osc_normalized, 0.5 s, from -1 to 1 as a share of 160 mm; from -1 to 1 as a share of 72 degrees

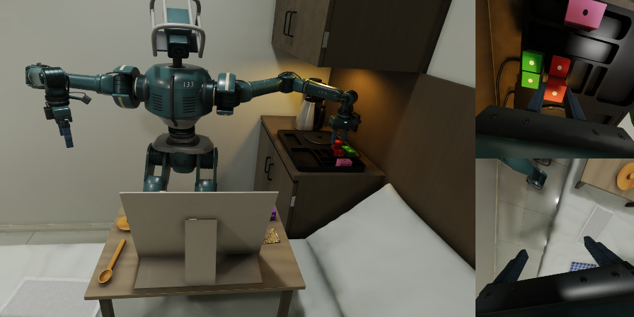R 361 -328 1057, 0 0 -100, 79 61 0, 110. L 44 738 985, -3 0 -100, 13 -99 0, 34. Base. Camera 1296 263 1494, -89 1 -45, -2 100 7

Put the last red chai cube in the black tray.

[0.000, 0.000, 0.000, 0.000, 0.000, 0.000, -1.00, 0.000, -0.001, -0.161, 0.000, 0.000, 0.000, 0.39, 0.000, 0.000, 0.000]
